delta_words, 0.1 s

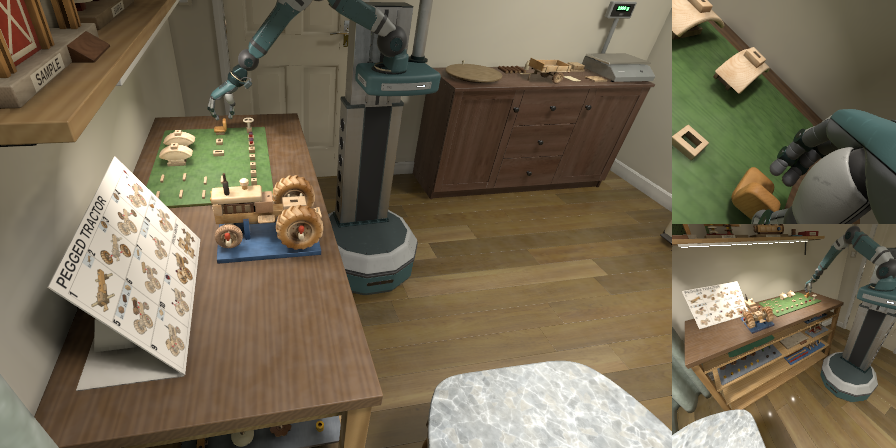R -415 636 1551, 0 100 1, -98 0 -19, 34, tips 15 22 124, 23 71 125, 6 71 125. Base. Camera 1560, 3 59 80, 100 -4 0

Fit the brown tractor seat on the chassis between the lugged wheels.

R down 21 near 1 tipaway 0 open 1t500499500i500500500m500500500 B500500500
